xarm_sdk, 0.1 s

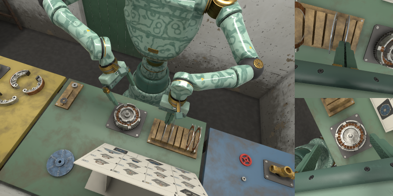R 496 -34 191, 12 46 -88, 97 -25 0, 110. L 521 177 118, 25 -1 -97, -1 -100 0, 2. Base. Camera 884 122 807, -54 -8 -84, -29 95 10
right.set_servo_cartesian([496.2, -33.7, 190.9, 179.9, -28.6, 75.6])
right.set_gripper_position(850)
left.set_servo_cartesian([521.4, 177.1, 118.2, 179.9, -14.5, -0.8])
left.set_gripper_position(12)
base.move(0.0, 0.0, 0.0)

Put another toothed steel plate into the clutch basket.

right.set_servo_cartesian([496.1, -33.7, 190.9, 179.9, -28.6, 75.6])
left.set_servo_cartesian([521.6, 177.0, 119.8, 179.9, -14.5, -0.8])
left.set_gripper_position(0)
base.move(0.1, 0.0, 0.0)
